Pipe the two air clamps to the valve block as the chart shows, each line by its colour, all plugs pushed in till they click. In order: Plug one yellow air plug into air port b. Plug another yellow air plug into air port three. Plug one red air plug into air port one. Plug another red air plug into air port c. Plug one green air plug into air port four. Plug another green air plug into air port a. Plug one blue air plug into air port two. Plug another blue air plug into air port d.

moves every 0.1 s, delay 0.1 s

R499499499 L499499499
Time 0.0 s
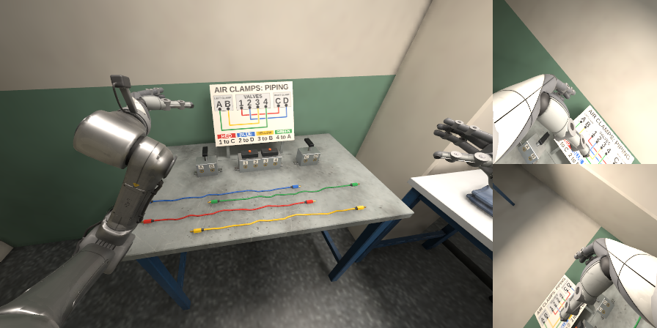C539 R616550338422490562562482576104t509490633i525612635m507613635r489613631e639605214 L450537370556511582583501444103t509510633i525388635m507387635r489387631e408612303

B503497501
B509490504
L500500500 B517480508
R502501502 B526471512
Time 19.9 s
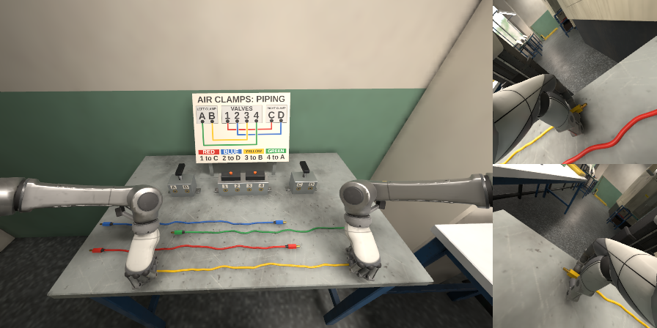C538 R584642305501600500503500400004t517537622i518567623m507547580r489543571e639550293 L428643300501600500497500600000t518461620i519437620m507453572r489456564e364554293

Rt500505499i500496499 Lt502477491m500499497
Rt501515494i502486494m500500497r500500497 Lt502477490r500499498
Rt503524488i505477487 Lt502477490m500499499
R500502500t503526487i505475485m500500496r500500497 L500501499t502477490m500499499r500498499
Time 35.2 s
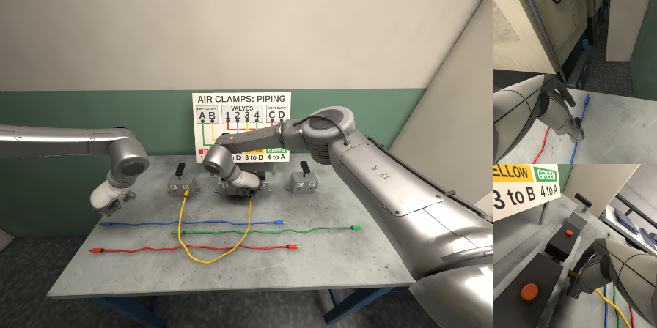C539 R503634368500600507600500501000t518541622i519564623m507549568r489546560e547547334 L395614340487594532578490562014t516470622i518428623m507453580r489456571e366529291

R501499506t504527485
R501498506t504527485
R501499507t504527485
R501499508t504527485
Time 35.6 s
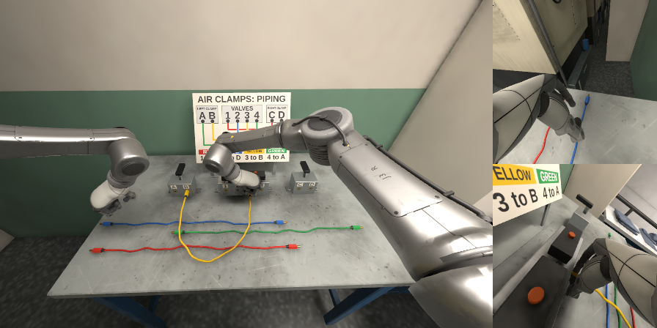C538 R503634370500600507600500501000t518541622i519564623m507549568r489546560e547547335 L395614341487594532578489562014t516470622i518428623m507453580r489456571e366529292

R501499508t504527485
R501499506t504527485
R501499505t503527486i505475484
Rt503527486
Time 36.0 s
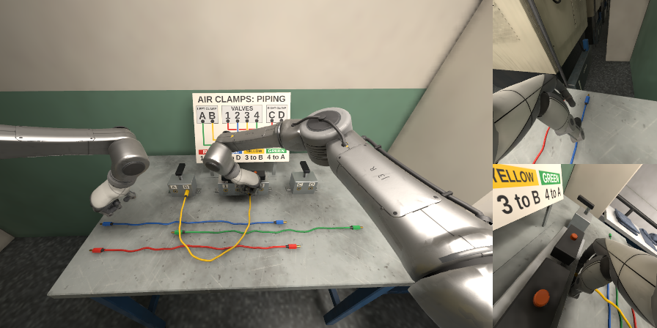C538 R503634371500600507600500501000t518541622i519564623m507549568r489546560e546547335 L395614341487594532578489562014t516470622i518428623m507453580r489456571e367529292

R501499504t503527486
R501499502t503526486i505475484
R501499500t503526486
R501499498t503526486
R501499497t503526486
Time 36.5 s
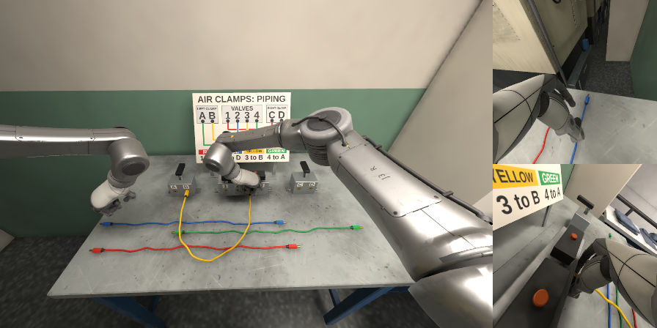C539 R503634371500600507600500501000t518541622i519564623m507549568r489546560e546547335 L395615341487594532578490562014t516470622i518428623m507453580r489456571e367529292

Rt503527485
Rt503527485 L501498498
Rt503526486
Rt503526486
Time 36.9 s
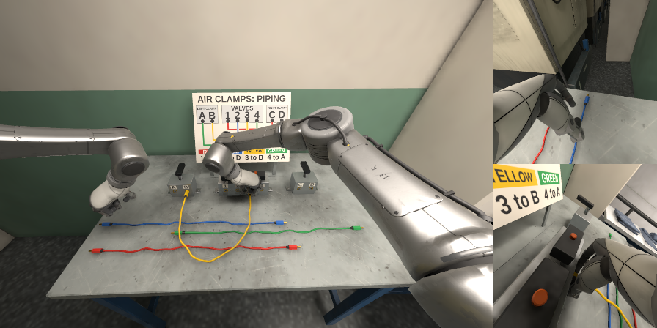C539 R503634370500600507600500501000t518541622i519564623m507549568r489546560e547547334 L395615340487594532578490562014t516470622i518428623m507453580r489456571e366529291

Rt501514494i502486493
Rt500501500i500499500
Rt500499500i500501500
hold
Rt500499500
Ri500501500
Rt499495500i500505500m500500501
Rt498489499i499509500m500499506r500498505
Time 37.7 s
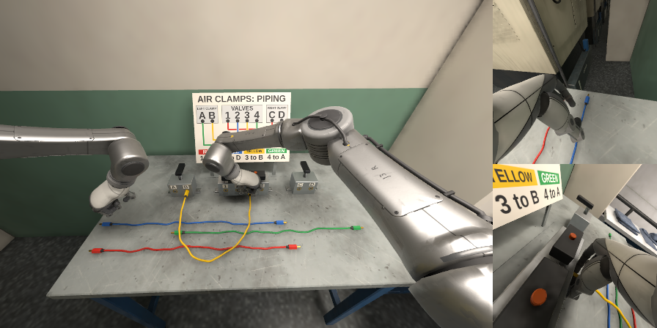C539 R503634370500600507600500501003t518539622i519566623m507549568r489546560e547547334 L395614340487594532578490562014t516470622i518428623m507453580r489456571e366529291

Rr500499506
Rt499495500i499502500m500500506r500499506
Rt500500501i500498501m500500506r500499506
Rm500499506
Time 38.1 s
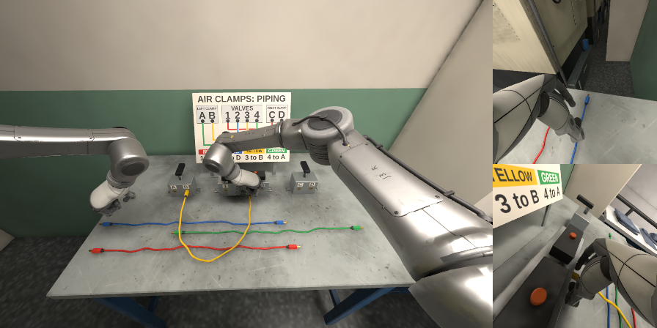C539 R503634370500600507600500501016t516529622i518574623m507548574r489545566e547547334 L395614340487594532578490562014t516470622i518428623m507453580r489456571e366529291

R501498499t500501500i500499500
Rr500500501
R501496499 L500499498500499500500
R502493499 L500499497500498500500
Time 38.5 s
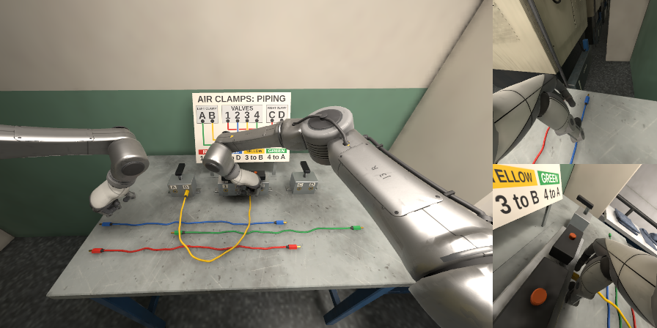C539 R503634370500600507600500501014t516530622i518572624m507547580r489544571e547547334 L395614340487594532578490562014t516470622i518428623m507453580r489456571e366529291

R502488497501501500500 L500500495500497499500
R503482494501503501500 L500501492501495498500
R505477491502506502500 L499502490501492498500
R508475487503510503500 L499502487501490498500
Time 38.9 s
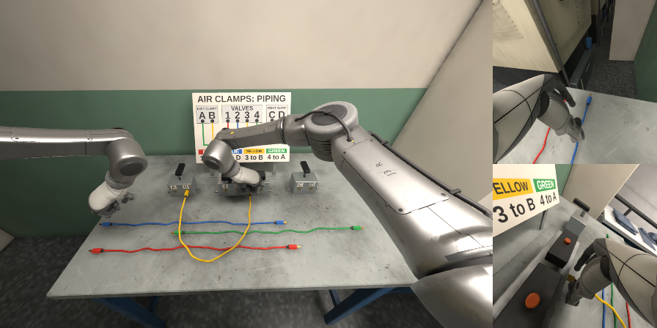C539 R504629369499600508600501499014t516530622i518572623m507547580r489544571e549543334 L395615338487594532574488566014t516470622i518428623m507453580r489456571e366529290

R511478482503513504500 L498503486501489497500
R513482478503515504500 L498503486501488496500
R514485476503517504500e519484498 L498502486501488496500
R514488476503519505500e517485498 L497501486501489497500
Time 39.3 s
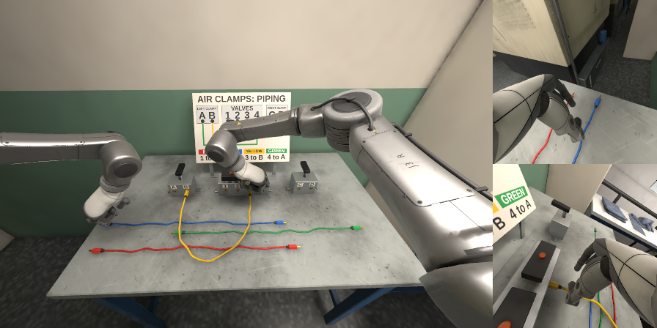C539 R507620362496599514598507482014t516530622i518572623m507547580r489544571e557537334 L394617333486594531562484577014t516470622i518428623m507453580r489456571e363530287

R513491476502519505500e521492498 L498501487501490497500
R514493476502518506500e525498498 L499501488500490497500
R514495475501518506500 L499500488500490497500
R514496475501518505500 L499500488501491498500
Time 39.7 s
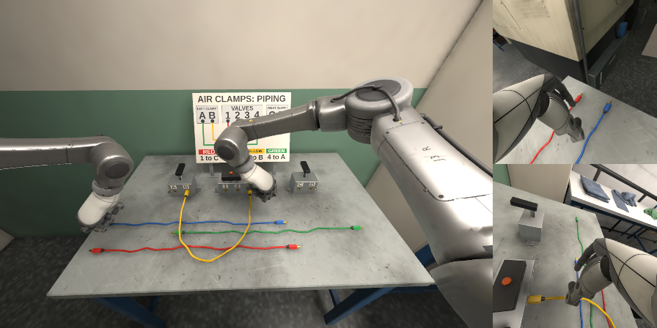C539 R513615352493597521588516456014t516530622i518572623m507547580r489544571e567532333 L392618328485594530547480586014t516470622i518428623m507453580r489456571e360531282

R514498475501519505500 L498500488501491498500
R514499475500519506500 L498500489501491497500
R514500475500518506500 L498501489501491497500
R514501475500518506500 L498502488501491498500
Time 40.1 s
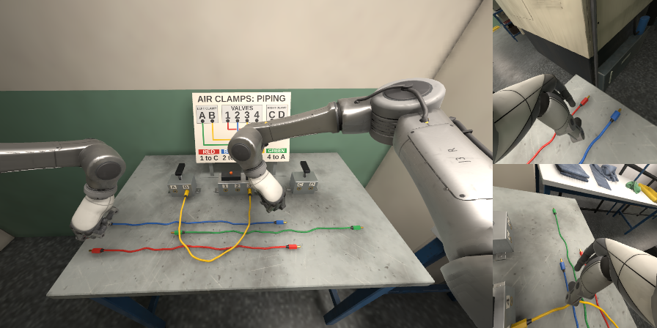C539 R518614342491596526571524434014t516530622i518572623m507547580r489544571e579532332 L391618323484594529534477591014t516470622i518428623m507453580r489456571e358531278

R514502476499519506500e530512493 L499502489501491498500
R515504475499519505500e530514492 L499502489500491498500
R515506475499518505500 L499503489500491498500
R514507475499518506500 L498505489501492498500
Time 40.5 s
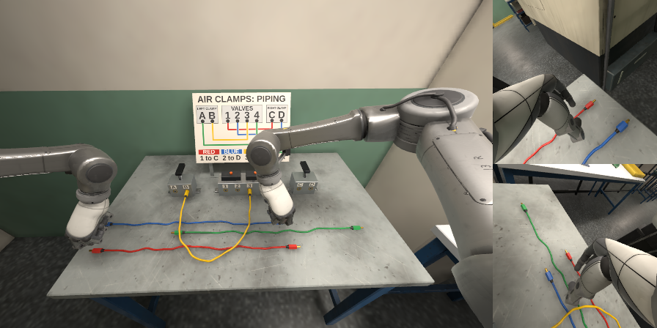C539 R524615332491595529548529418014t516530622i518572623m507547580r489544571e592535328 L390619318483595528520475595014t516470622i518428623m507453580r489456571e356531274

R513508475499518506500 L498505489501492499500
R514510475498518505500 L499506489501491499500
R514512477498517504500 L499507490501491499500
R512512480498515504500 L499507491501493499500
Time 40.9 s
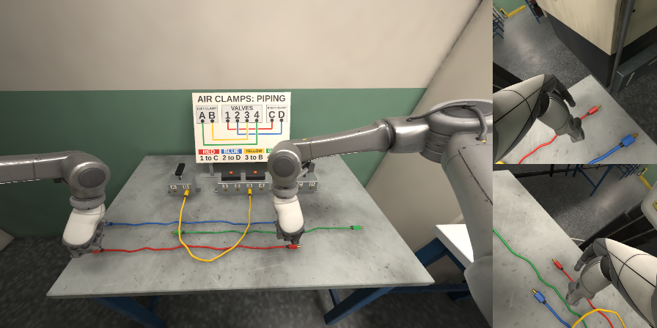C539 R530619321492595530522531408014t516530622i518572623m507547580r489544571e604539323 L389622314482594527507474596014t516470622i518428623m507453580r489456571e354532270

R509509484498512503500 L499505493501495499500
R506506488499509502500 L500504494500496499500
R504504493499505502500 L500502496
hold
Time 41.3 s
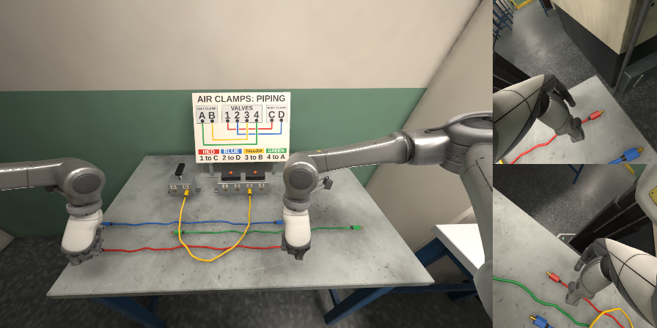C539 R533623315493595530502530405014t516530622i518572623m507547580r489544571e612542319 L388625311480594526498473596014t516470622i518428623m507453580r489456571e353532268

R501500499500500500500
hold
hold
R502501501498500500500 L499500500499500499500
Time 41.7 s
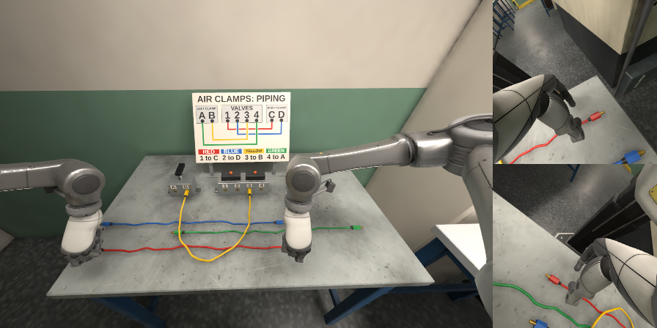C539 R534624314493595530501530405014t516530622i518572623m507547580r489544571e613543319 L388625311481595526498473596014t516470622i518428623m507453580r489456571e353532267

R503503502495500499500 L497502502497500497500
R504507504492500498500 L494505504493501495500
R505510507490500498500 L491508505490501493500e504505513
R505513507489500498500 L490510506490501493500e504507514
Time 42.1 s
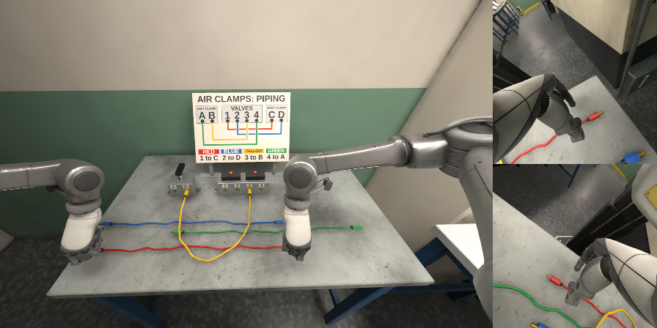C539 R535625315495597523501523403014t516530622i518572623m507547580r489544571e612545319 L387627312485597521497479598014t516470622i518428623m507453580r489456571e353534269

R504515507489500497500 L490512505491501493500
R504518505490500497500 L492516503491501494500
R504520504492500498500 L493518503493501495500
R503520503495500499500 L496518502496501497500
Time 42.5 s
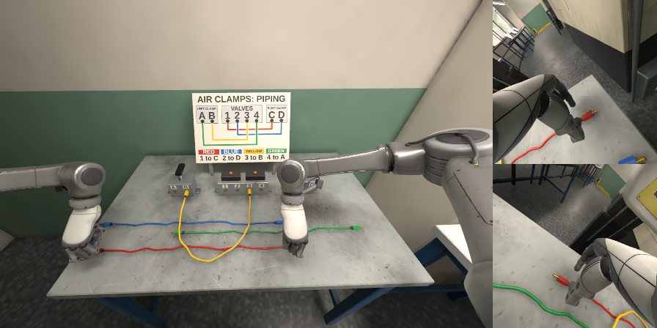C539 R537633317499600506502506400014t516530622i518572623m507547580r489544571e609552321 L383633314496600505497494600014t516470622i518428623m507453580r489456571e354538274

R502519501498500499500 L498517501498501498500
R502516500499500500500 L499515500499500499500
R501512499 L501512499
R501508499 L501507499
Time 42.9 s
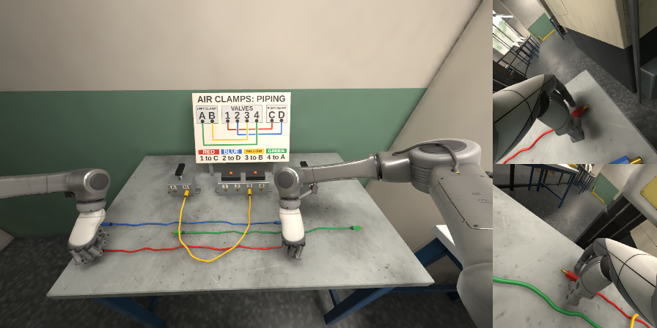C539 R537641318500600500502500400014t516530622i518572623m507547580r489544571e607559322 L381641314500600500497500600014t516470622i518428623m507453580r489456571e356543277

R501505499 L501505500t500500501
R501505500 Lt500497500i500502500
R501505500t500502500i500499501 Lt501491498i501508498m500500497r500500497
Rt501506499i501495499m500500498r500500498 Lt501485496i502513496
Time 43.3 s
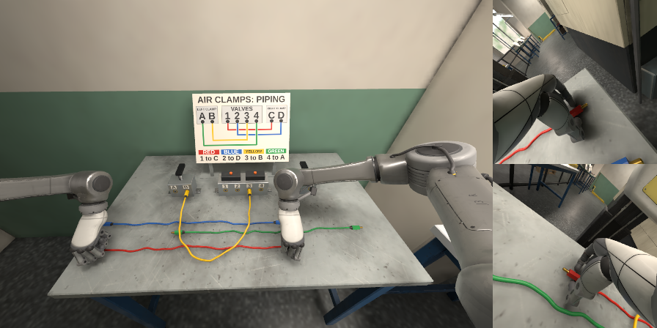C538 R537643319500600500502500400014t516529621i518571622m507547580r489544571e606560323 L381643315500600500497500600013t516470621i518428622m507453580r489456571e356545279

Rt501511498i502490498m500500496r500500497 L500504499t501486497i502512497m500500496r500500497
Rt501511497i502490497r500500497 Lt500494500i501505500m500500497r500500497
Rt500511498i501491498m500500497r500500497 Lt499496501i500503501m500500497r500500497
Rt501519494i503483493m500500497r500500497 Lt500488497i501511496m500500497r500499497
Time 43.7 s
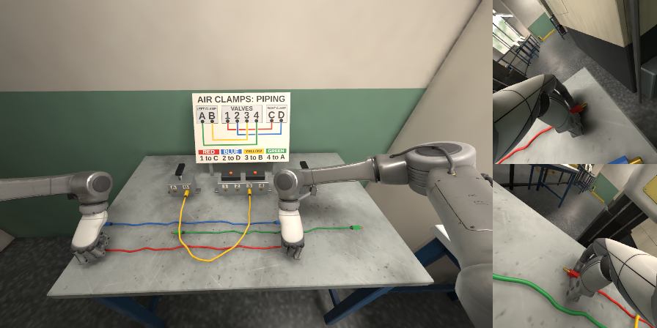C539 R537643319500600500502500400003t518537620i519565620m507547576r489544568e606560322 L381643315500600500497500600002t518463619i519436620m507453575r489456567e356545279

Rt502523492i504480490m500500497r500501497 Lt502478492i504519491m500500497r500499497
Rt502524490i502478488m500500497r500501497 Lt502477491i504520490m500500497r500499497
Rt502524490m500500497r500501497 Lt502476490i504521489m500500497r500499497
R501500499t502524490m500500497r500501497 L501500499t502476491m500499497
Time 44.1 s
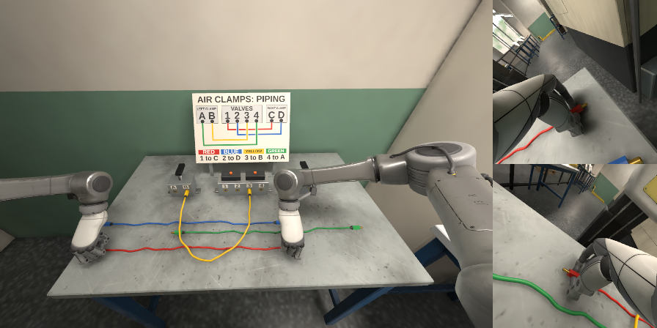C539 R537643319500600500502500400000t518538620i520563620m507547572r489545564e606560322 L381643315500600501497499600001t518462620i519437620m507453571r489455563e356545278

R501496499t502524490m500501497 L501496499t502476491r500499498
R501490500501499500500t502524490r500501498 L502490499500501500500t502476490m500499498
R502484500501498500500t502522491i502479489m500501498 L504484499501502501500t502476489i503522488
R503479501502497500500t502523490i503478487m500501499 L508478500502502501500t502477489i504522487
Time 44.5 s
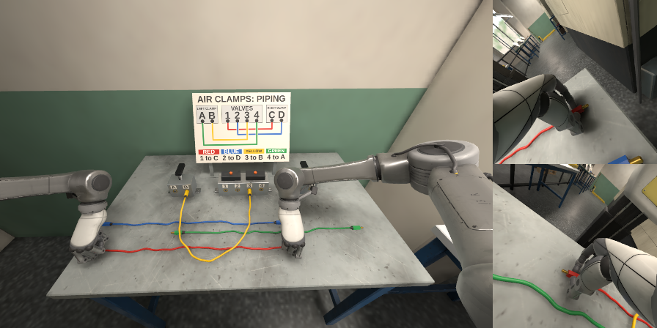C539 R537641318500600500503501400000t518540620i521563621m507548569r489546561e607558322 L382641314500600500498500600000t518460621i520437621m507452568r489454560e356544277

R504476502503494500500t503524489e499480502 L512475501503504501500t502476489i503523487
R505476504505491501500t503526487i504476484 L518475502505506502500t502475488i504523486e502487501
R506477506506489501500t503527487i505476485 L522476503505507503500t503475488e505487507
R507478508507487500500t503527487 L527478505506509503500t502475487
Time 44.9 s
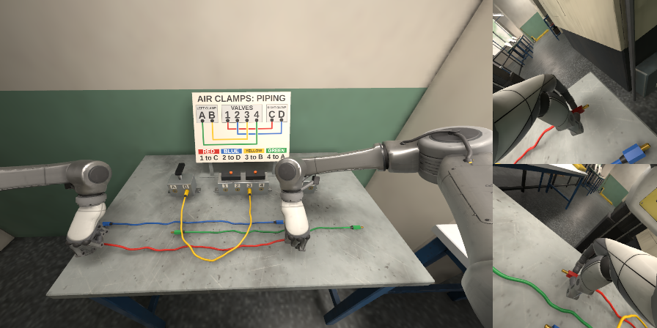C539 R539631320499600505511506401000t518539621i519562622m507549568r489546560e608550322 L386631316498600506504494600000t518460621i520438622m507452567r489454560e356538276

R507481509507485499500t503527487 L531481505506510503500t503475487
R508484510507484498500t503527486 L532483506506510503500t503475487
R508486510507484498500t503527486 L532485506506511503500t503475487
R508488510507484497500t503527486 L533488506505512502500t503475487
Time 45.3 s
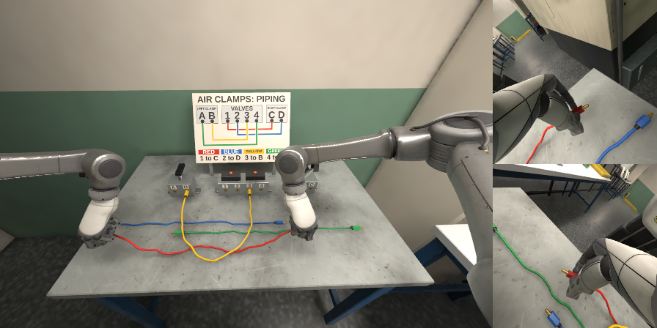C539 R541623325497599515533516407000t518540622i519562622m507549568r489546560e607542322 L398623319495599516519485597000t518461621i519438622m507452567r489454560e358534280

R509490510506483496500t503527486 L534490506504512502500t503475487
R508493510505483496500t503527486 L534492506503511502500t503475487
R508495511505483496500t503527486 L535494507503511502500t503475487
R509496511504483495500t503527486 L535496507503512502500t503475487e525499531
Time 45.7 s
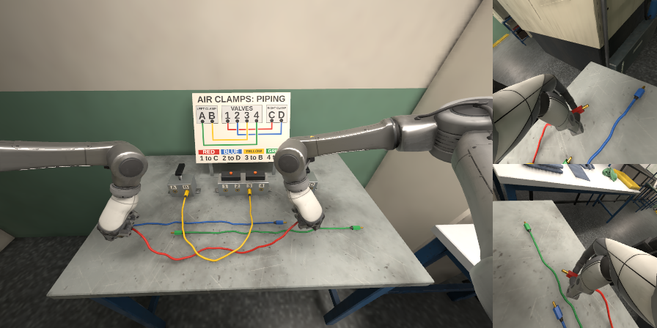C539 R545619330496597523556521420000t518540622i519562622m507549568r489546560e605536322 L413619322495597523536480591000t518461621i519438622m507452567r489454560e364534290

R509497511502483495500t503527486 L534497507502512501500t503475487
R508500511501482495500t503527486 L534498507502512501500t503475487
R508502511500482494500t503527486 L533500506502511501500t503475487
R508502510499483494500t503527486 L533501507502511500500t503475487
